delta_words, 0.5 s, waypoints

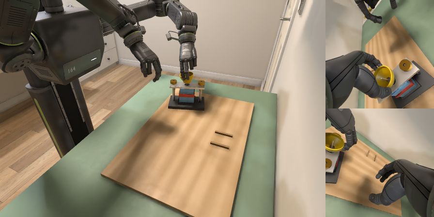R -54 291 626, 0 100 0, 76 0 -65, 36, tips 13 15 104, 20 63 105, 5 64 105, -8 33 55, -18 32 50. L 81 329 715, 15 99 -2, 18 -1 98, 48, tips 12 -10 105, 20 -70 105, 5 -70 105, -8 -35 47, -18 -35 43. Base. Camera 1261, -2 57 82, 100 4 0

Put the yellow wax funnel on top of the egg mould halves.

R right 0 close 1t499500500m500499500r500500500l500500499 L right 1 down 5 tipright 1 close 15t501488499i499505501m500507499r500500500l500500500 B500500500
